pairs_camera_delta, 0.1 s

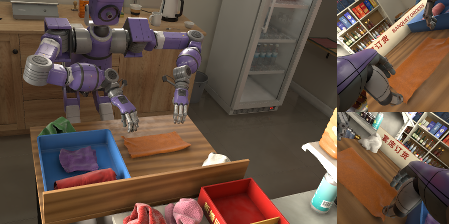R -166 61 1484, 3 93 36, 69 24 -68, 49, tips 15 15 124, 21 79 126, 4 79 125, -13 80 121. L 35 30 1596, -13 95 27, -9 -28 95, 49, tips 15 -15 124, 21 -79 125, 4 -79 125, -13 -80 121. Base. Camera 927, 16 -84 -52

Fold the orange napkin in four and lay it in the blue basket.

R: position x=+19 y=+5 z=-19 rotation rx=+2.8 ry=-9.1 rz=-2.8 thumb thumb_x=+0 thumb_y=+1 thumb_z=+0 index index_x=+0 index_y=-1 index_z=+0 middle middle_x=+0 middle_y=-1 middle_z=+0 ring ring_x=+0 ring_y=+0 ring_z=+0 | L: position x=-7 y=-3 z=-9 rotation rx=+1.2 ry=+8.9 rz=+3.0 grip=-1 thumb thumb_x=+0 thumb_y=+0 thumb_z=+0 index index_x=+0 index_y=+0 index_z=+0 middle middle_x=+0 middle_y=+0 middle_z=+0 ring ring_x=+0 ring_y=+1 ring_z=+0 | base forward=+0 left=+0 turn_left=+0.0
